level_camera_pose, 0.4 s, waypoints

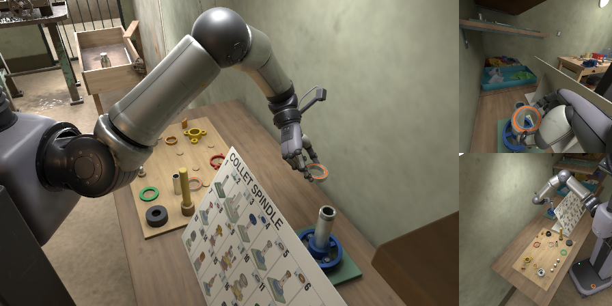R 185 497 559, 58 77 -27, -43 0 -90, 31, tips 11 9 104, 12 68 105, 6 37 53, -9 36 47. Base. Camera 730, -1 62 78, 100 1 0
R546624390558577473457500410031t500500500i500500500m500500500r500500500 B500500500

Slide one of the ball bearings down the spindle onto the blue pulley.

R552632372550576459436500423016t502530493i504471492
